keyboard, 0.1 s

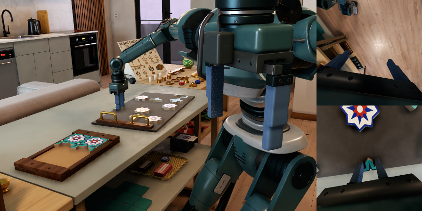R -197 449 1491, 1 100 0, -33 1 -94, 33. L 100 140 382, 0 100 0, 36 0 -93, 110. Base. Camera 479, -1 29 96, 100 3 0

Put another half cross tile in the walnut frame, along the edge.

-
